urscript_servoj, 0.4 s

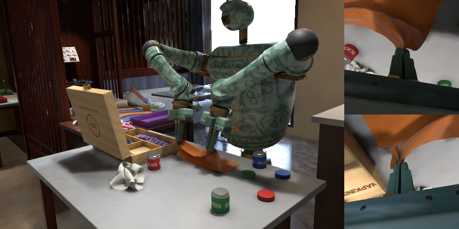R joints 119 16 -126 114 -116 57 87, 452 -40 97, 23 13 -96, 1 99 14, 2. L joints 120 35 -128 123 -122 59 77, 447 131 97, 24 -13 -96, 0 99 -14, 2. Torso joints 290. Base. Camera 1170 835 437, -61 -77 -21, -78 63 -5
servoj([2.0846, 0.2847, -2.1972, 1.9951, -2.0195, 0.9963, 1.5157]) # right
rq_move(251) # right
servoj([2.0887, 0.6061, -2.2402, 2.1523, -2.1296, 1.0367, 1.3474]) # left
rq_move(250) # left
set_torso([0.290])
set_base([0.000, 0.000, 0.0000])

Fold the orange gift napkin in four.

servoj([2.0257, 0.2556, -2.2270, 2.0445, -2.1168, 0.9992, 1.6314]) # right
rq_move(247) # right
servoj([1.9936, 0.6078, -2.2434, 2.2044, -2.2564, 1.0735, 1.4279]) # left
rq_move(245) # left
